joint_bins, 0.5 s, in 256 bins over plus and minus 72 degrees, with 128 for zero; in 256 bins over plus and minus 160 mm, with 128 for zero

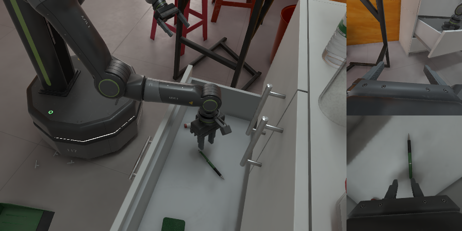R joints 26 10 62 4 -83 -131, 571 -297 44, 9 -10 -99, -73 -68 0, 35. L joints -22 22 110 70 -40 124, 402 251 142, 72 -51 -46, -56 -83 4, 110. Torso joints 387. Camera 489 -826 800, -5 64 -76, 99 13 5

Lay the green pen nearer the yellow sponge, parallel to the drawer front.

129 130 129 127 127 128 82 128 128 128 128 128 128 255 128
